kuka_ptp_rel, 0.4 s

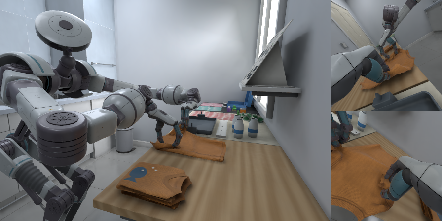R joints 106 36 -78 122 36 -99 87, 701 -40 39, 6 -1 -100, 98 -18 7, 45, tips 22 26 153, 30 90 154, 6 91 154. L joints 104 50 -69 83 135 -71 -77, 765 172 66, -5 -42 -91, 12 90 -42, 0, tips 19 -48 154, 30 -64 155, 6 -63 154. Torso joints 285. Base. Camera 816 -886 358, -15 97 -19, 99 15 1

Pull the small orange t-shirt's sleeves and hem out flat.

R: PTP_REL {A1 -0.36, A2 -0.10, A3 -0.13, A4 -0.10, A5 -0.43, A6 -0.10, A7 0.34}
R: GRIP(44.7)
